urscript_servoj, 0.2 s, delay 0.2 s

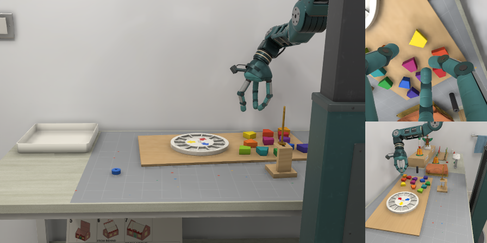R joints -7 30 50 37 -94 68, 494 120 124, 0 0 -100, 45 -89 0, 37, tips 0 -54 152, 11 7 153, -11 7 153. Torso joints 845. Base. Camera -1004 432 497, 96 -4 -28, -3 -100 1
servoj([-0.1282, 0.5152, 0.8645, 0.6491, -1.6360, 1.1841])
rq_move(192)
set_thumb([0.000, -0.054, 0.152])
set_index([0.011, 0.007, 0.153])
set_middle([-0.011, 0.007, 0.153])
set_torso([0.845])
set_base([0.000, 0.000, 0.0000])

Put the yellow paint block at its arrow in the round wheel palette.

servoj([-0.1285, 0.5128, 0.8767, 0.6494, -1.6443, 1.1906])
rq_move(193)
set_torso([0.825])
set_base([0.000, 0.000, -0.0001])
